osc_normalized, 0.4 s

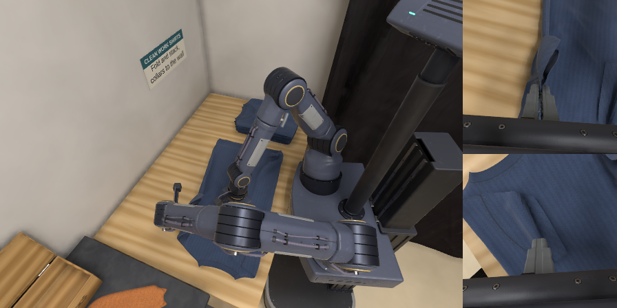R 396 15 106, 10 15 -98, 76 -65 -3, 0. L 582 22 125, -2 -51 -86, -100 9 -3, 3. Base. Camera 328 483 980, 9 -67 -74, -100 -9 -5

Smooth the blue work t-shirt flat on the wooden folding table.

[-0.137, 0.390, -0.137, 0.027, 0.102, 0.196, 1.00, 0.000, 0.004, 0.000, 0.000, 0.000, 0.000, 1.00, 0.000, 0.000, 0.000]
